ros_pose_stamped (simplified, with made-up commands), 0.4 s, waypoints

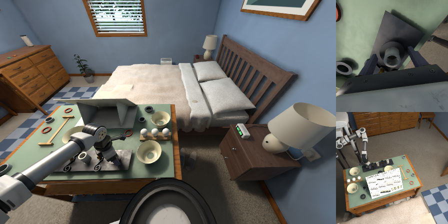R 507 287 68, 0 0 -100, -76 -65 0, 84. Base. Head 0 45. Camera 252 0 659, 71 0 -71, 0 -100 0
pose: {position: {x: 0.5070, y: 0.2872, z: 0.0684}, orientation: {x: -0.907, y: 0.421, z: -0.001, w: 0.001}}
gripper: {position: 0.0841}
base: {forward: 0.0000, left: 0.0000, turn_left: 0.000}
head: {pan: -0.001, tilt: 0.784}

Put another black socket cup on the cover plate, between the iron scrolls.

pose: {position: {x: 0.5433, y: 0.2738, z: 0.2175}, orientation: {x: -0.907, y: 0.421, z: -0.001, w: 0.001}}
base: {forward: -0.0001, left: 0.0002, turn_left: 0.000}
